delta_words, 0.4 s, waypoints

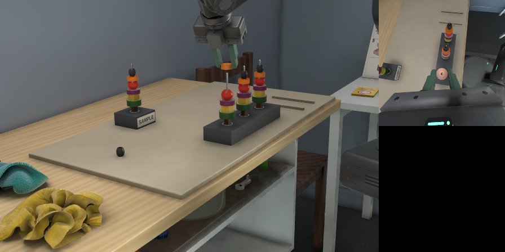R 82 256 1279, 19 87 46, 93 0 -37, 28. Base. Camera 461, -1 31 95, 100 3 0

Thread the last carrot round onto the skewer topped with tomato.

R down 11 near 1 tipaway 0 close 1 B500500500
